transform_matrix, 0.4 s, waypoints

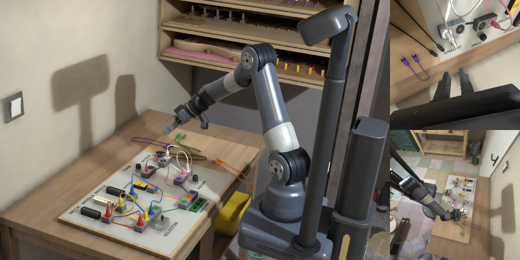R 595 -157 138, 61 33 -72, -19 94 27, 20. Base. Camera -272 1505 1035, 37 -82 -43, -90 -43 5
matrix: -0.766 -0.189 0.614 0.595 0.033 0.943 0.331 -0.157 -0.642 0.273 -0.717 0.138; gripper: 0.020
base: 0.000 0.000 0.000

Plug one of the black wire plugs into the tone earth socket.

matrix: -0.665 -0.353 0.658 0.601 -0.243 0.936 0.256 -0.197 -0.706 0.010 -0.708 0.104
